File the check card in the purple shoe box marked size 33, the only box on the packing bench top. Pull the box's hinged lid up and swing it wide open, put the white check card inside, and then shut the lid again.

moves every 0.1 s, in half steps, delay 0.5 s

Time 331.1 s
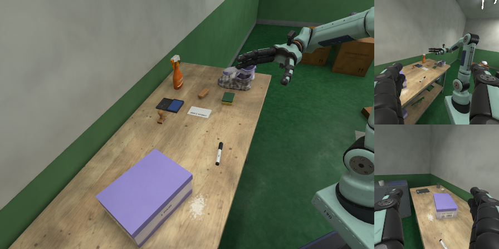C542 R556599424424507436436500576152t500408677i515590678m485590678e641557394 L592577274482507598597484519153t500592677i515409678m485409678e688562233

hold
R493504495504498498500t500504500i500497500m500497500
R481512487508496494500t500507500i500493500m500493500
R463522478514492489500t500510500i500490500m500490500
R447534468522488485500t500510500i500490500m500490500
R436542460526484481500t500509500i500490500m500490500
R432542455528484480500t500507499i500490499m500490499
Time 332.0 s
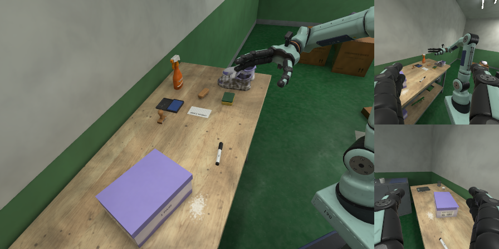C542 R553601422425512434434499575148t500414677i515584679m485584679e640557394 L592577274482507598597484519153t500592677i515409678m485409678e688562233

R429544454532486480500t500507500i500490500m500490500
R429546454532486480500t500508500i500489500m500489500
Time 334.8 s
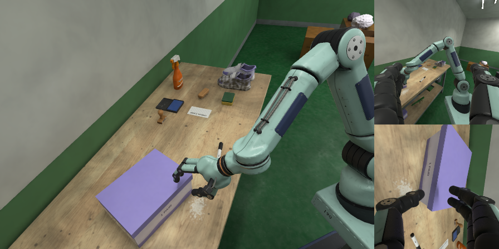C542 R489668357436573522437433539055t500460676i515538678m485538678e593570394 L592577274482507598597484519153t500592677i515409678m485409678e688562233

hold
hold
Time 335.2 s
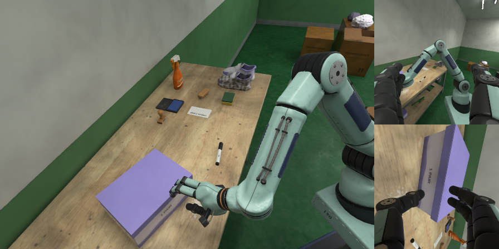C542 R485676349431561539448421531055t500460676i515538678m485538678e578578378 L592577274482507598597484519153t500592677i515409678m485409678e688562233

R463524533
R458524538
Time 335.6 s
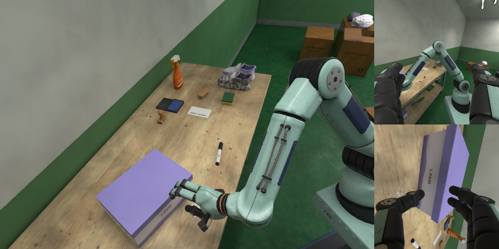C542 R485677348430559541449419530055t500460676i515538678m485538678e575580375 L592577274482507598597484519153t500592677i515409678m485409678e688562233

R481494516
R488486512500498500500
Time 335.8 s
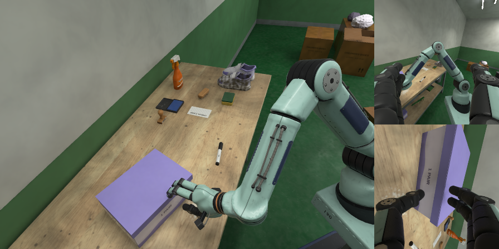C542 R482679351430559541449419530055t500460676i515538678m485538678e574581375 L592577274482507598597484519153t500592677i515409678m485409678e688562233

R495474504
R500464500500496500500
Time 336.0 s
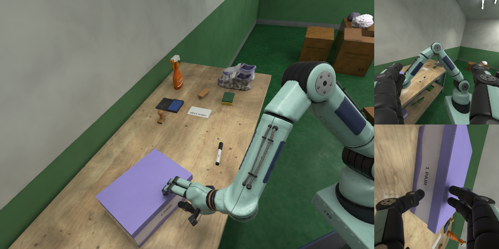C542 R477682355431559541449419530055t500460676i515538678m485538678e572583376 L592577274482507598597484519153t500592677i515409678m485409678e688562233

R499450498
R498440501500496500500
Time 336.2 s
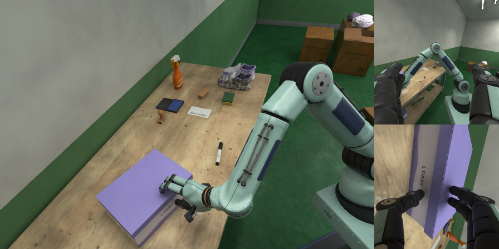C542 R475682357431559541449419530055t500460676i515538678m485538678e571584377 L592577274482507598597484519153t500592677i515409678m485409678e688562233

R494422505497494499500
R487410511497492499500
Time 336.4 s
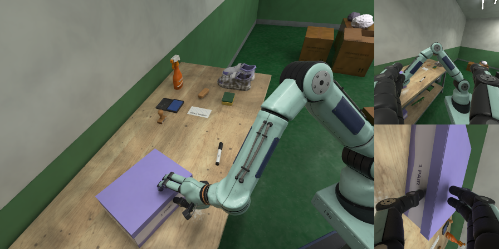C542 R474680359430559541449419529056t500460677i515538678m485538678e571583378 L592577274482507598597484519153t500592677i515409678m485409678e688562233

R480402519499492498500
R473404522499492498500
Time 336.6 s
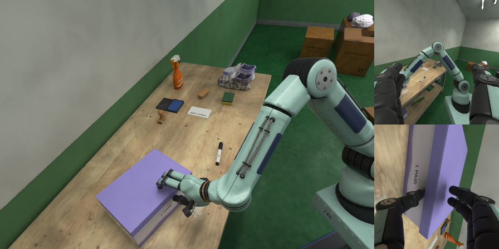C542 R474676358430559540448419529056t500460677i515538678m485538678e573582379 L592577274482507598597484519153t500592677i515409678m485409678e688562233

R465408528499492498500
R459412535499492498500
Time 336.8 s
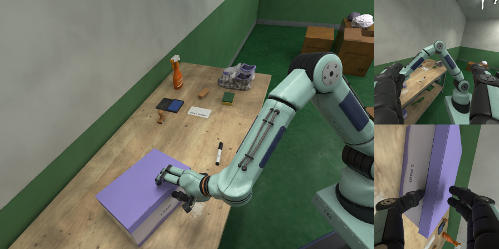C542 R473669358429559538448420528056t500460677i515538678m485538678e576579381 L592577274482507598597484519153t500592677i515409678m485409678e688562233

R451418541499492498500
R446424544499492498500
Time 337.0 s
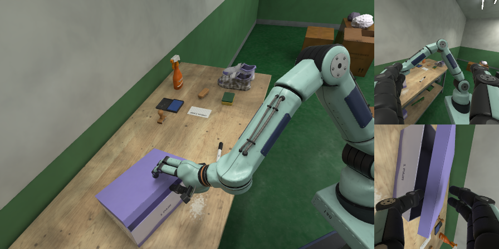C542 R472659360428560536446420527056t500460677i515538678m485538678e581576384 L592577274482507598597484519153t500592677i515409678m485409678e688562233

R442432550499492498500
R439438554499492498500
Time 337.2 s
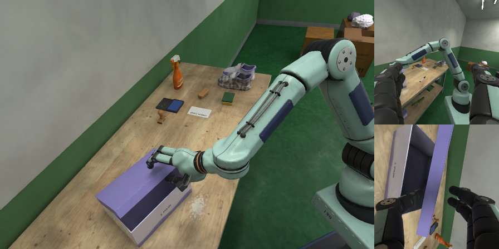C542 R469649362428561533445421526056t500460677i515538678m485538678e585573386 L592577274482507598597484519153t500592677i515409678m485409678e688562233

R432448557499490498500
R427458560500490500500
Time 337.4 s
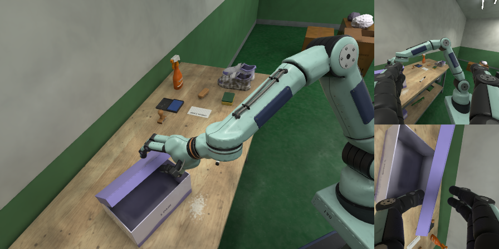C542 R464639366428561531444421524056t500460677i515538678m485538678e587572389 L592577274482507598597484519153t500592677i515409678m485409678e688562233

R426468562500492500500
R429476561500492500500e447548514
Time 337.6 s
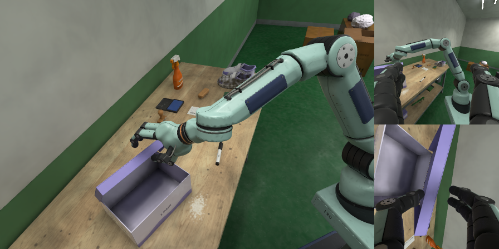C542 R458632371427562529442422523056t500460677i515538678m485538678e587573390 L592577274482507598597484519153t500592677i515409678m485409678e688562233

R444486549500494500500
R460494537501496502500
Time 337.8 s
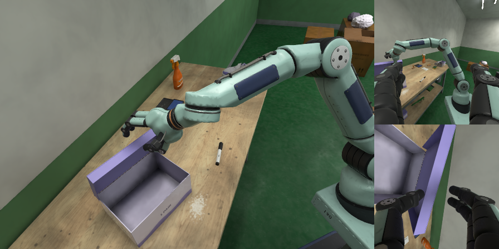C542 R451626377427563527440423521056t500460677i515538678m485538678e585574391 L592577274482507598597484519153t500592677i515409678m485409678e688562233

R479496517
hold
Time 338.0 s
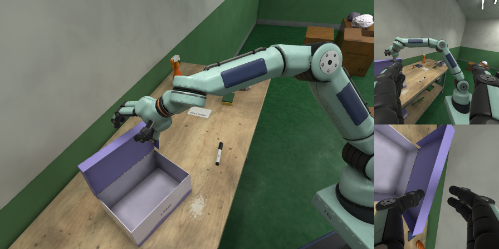C542 R443622383427564524439423520056t500460677i515538678m485538678e581577392 L592577274482507598597484519153t500592677i515409678m485409678e688562233

hold
hold
